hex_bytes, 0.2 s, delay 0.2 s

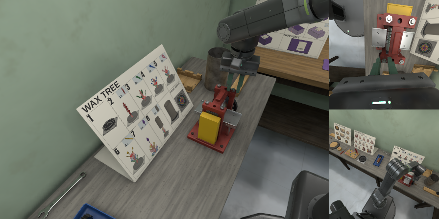R 219 446 560, 0 100 0, -93 0 37, 20. Camera 626, -3 69 72, 100 5 0

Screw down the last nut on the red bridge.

7F58028087FF7FF275D13
